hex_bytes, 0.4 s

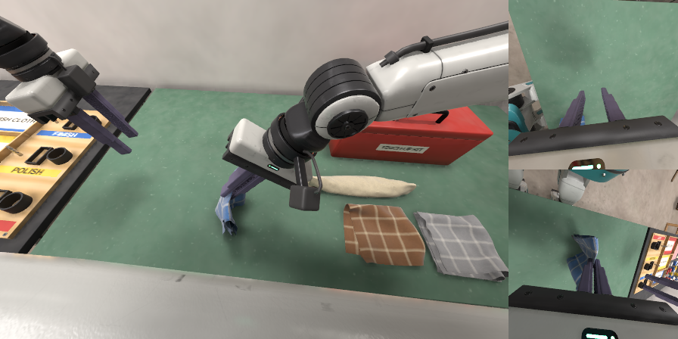R -52 326 178, -53 84 6, -84 -54 10, 5. L -296 297 295, 19 98 6, -6 -5 100, 40. Base. Head 6 54. Camera 1269, 0 81 58, 100 0 0

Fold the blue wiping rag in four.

807676796778801803F28800800800800800800AF6800800800800800
